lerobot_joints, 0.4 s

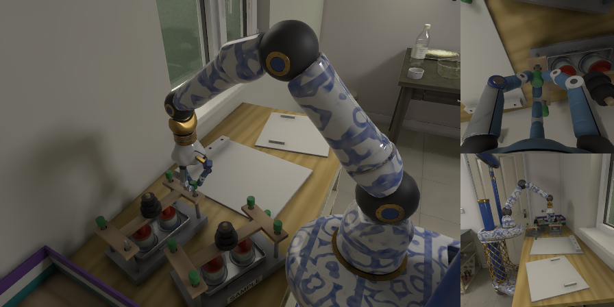R joints -12 32 -17 97 11 53 -49, 541 -4 173, -1 0 -100, 77 64 -1, 17, tips 0 -17 146, 14 8 146, -14 8 147. Torso joints 592. Base. Camera 106 519 744, 41 -71 -58, -88 -47 -5
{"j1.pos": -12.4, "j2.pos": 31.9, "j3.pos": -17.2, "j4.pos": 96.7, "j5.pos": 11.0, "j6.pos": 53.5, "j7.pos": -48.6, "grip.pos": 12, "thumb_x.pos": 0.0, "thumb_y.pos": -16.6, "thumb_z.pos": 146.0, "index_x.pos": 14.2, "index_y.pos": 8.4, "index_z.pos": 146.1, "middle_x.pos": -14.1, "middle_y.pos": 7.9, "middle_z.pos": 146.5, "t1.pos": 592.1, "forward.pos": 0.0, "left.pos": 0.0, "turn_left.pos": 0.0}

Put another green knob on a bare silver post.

{"j1.pos": -12.3, "j2.pos": 32.6, "j3.pos": -17.0, "j4.pos": 97.2, "j5.pos": 11.3, "j6.pos": 52.3, "j7.pos": -48.8, "grip.pos": 2, "thumb_x.pos": 0.0, "thumb_y.pos": -9.5, "thumb_z.pos": 143.1, "index_x.pos": 4.4, "index_y.pos": 2.7, "index_z.pos": 141.1, "middle_x.pos": -3.2, "middle_y.pos": 1.9, "middle_z.pos": 140.5, "t1.pos": 592.1, "forward.pos": 0.0, "left.pos": 0.1, "turn_left.pos": 0.0}
